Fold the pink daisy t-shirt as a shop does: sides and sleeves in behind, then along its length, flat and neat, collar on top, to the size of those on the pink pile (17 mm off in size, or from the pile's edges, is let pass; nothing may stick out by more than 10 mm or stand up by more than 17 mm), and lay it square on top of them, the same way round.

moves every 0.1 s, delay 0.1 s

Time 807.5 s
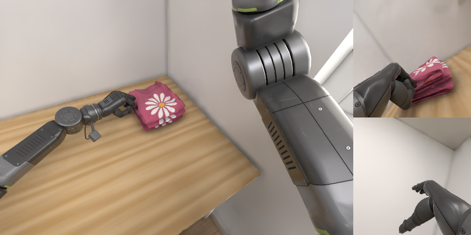C547 R467453345433534566476406524096t515488623i521604625m504606626r487607622l472603603e540530310 L462605362552571548448571452000t521456580i517452625m506457575r490460566l477461560e390589259

L503499500500500501500
L504499501
L504499501
L504500501
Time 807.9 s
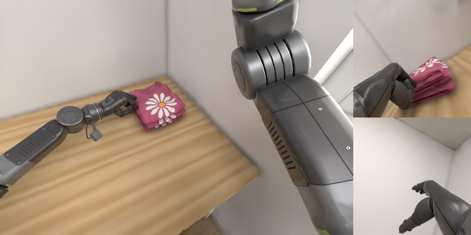C547 R467453345433534566476406524096t515488623i521604625m504606626r487607622l472603603e540530310 L463605362552571548448570452000t521456580i517452625m506457575r490460566l477461560e391589259

hold
L503499500
L503499500
hold
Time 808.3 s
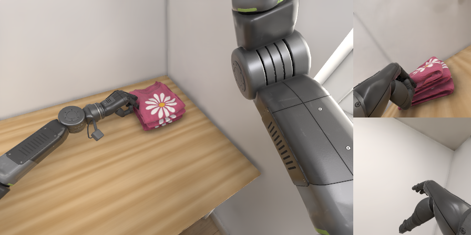C547 R467453345433534566476406524096t515488623i521604625m504606626r487607622l472603603e540530310 L464605362552571548448570452000t521456580i517452625m506457575r490460566l477461560e391589260

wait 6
L502500500
hold
L502500501
L502500501
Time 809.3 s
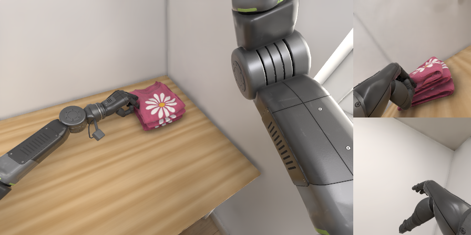C547 R467453345433534566476406524096t515488623i521604625m504606626r487607622l472603603e540530310 L464605363552571548448570452000t521456580i517452625m506457575r490460566l477461560e392589260

hold
hold
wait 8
L501498499i499499500
L501498499500501500500
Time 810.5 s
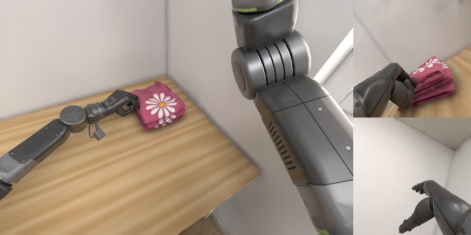C547 R467453345433534566476406524096t515488623i521604625m504606626r487607622l472603603e540530310 L464606363552571548448571452000t521456580i517452624m506457575r490460566l477461560e392589261

L501497499
L501497499500500499500i499497501
L500496499
L500496498
